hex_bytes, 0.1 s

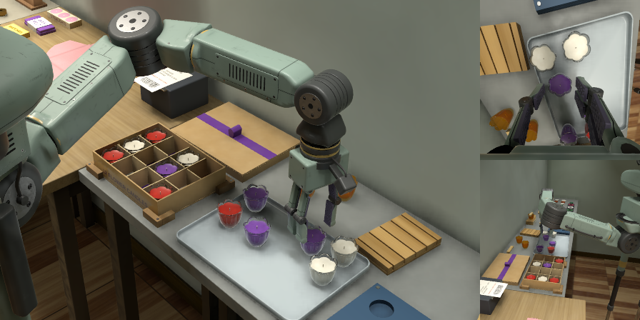R 129 805 963, 0 100 0, -87 0 -50, 54. Base. Camera 877, 0 58 82, 100 0 0

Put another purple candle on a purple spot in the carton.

7FB7F882B8007FF81C8C0800800800
